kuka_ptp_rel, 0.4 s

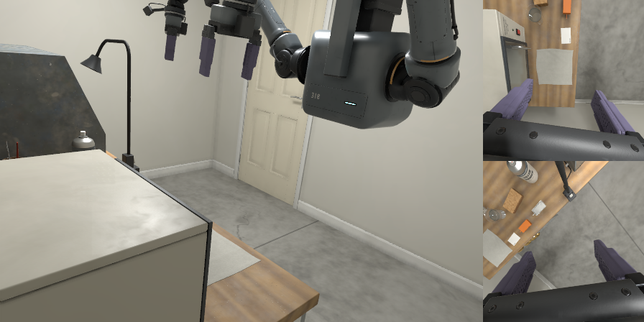R joints -5 137 12 103 -72 45 -33, 424 -446 421, 11 3 -99, -44 -89 -8, 94. L joints 139 9 -124 79 -67 54 -113, 531 53 421, 2 -13 -99, -100 5 -2, 94. Torso joints 659. Base. Camera 959 669 469, -60 -74 -31, -80 60 11

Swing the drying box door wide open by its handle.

R: PTP_REL {A1 -0.09, A2 0.06, A3 0.05, A4 -0.13, A5 0.04, A6 0.03, A7 -0.02}
L: PTP_REL {A1 0.02, A2 -0.10, A3 -0.09, A4 -0.19, A5 0.00, A6 0.08, A7 -0.11}
SET_base({forward -77.1, left -40.3, turn_left -1.77})
